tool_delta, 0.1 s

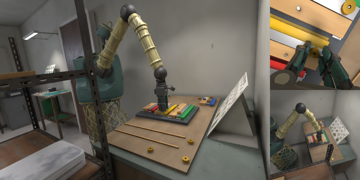R 157 321 914, 0 100 0, -52 0 -85, 32. Camera 404, -2 19 98, 99 12 0

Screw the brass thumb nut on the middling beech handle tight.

R500500500500500446500
